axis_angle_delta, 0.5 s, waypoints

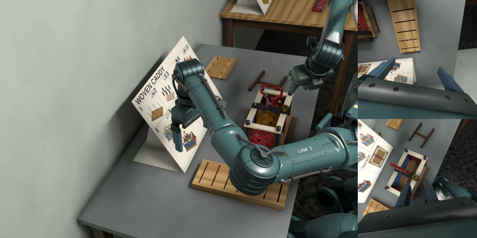R 288 41 228, 43 -29 -85, -56 -83 0, 33. L 417 398 215, 0 0 -100, 0 100 0, 110. Base. Camera -141 1002 954, 55 -54 -63, -74 -66 -8

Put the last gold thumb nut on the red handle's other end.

right position: 0.1 0.0 0.0; rotation: -0.15 0.77 -0.62 0.2
left position: 0.1 0.0 -0.1; rotation: -0.27 0.96 0.09 0.1
base: 7.4 -0.6 13.7
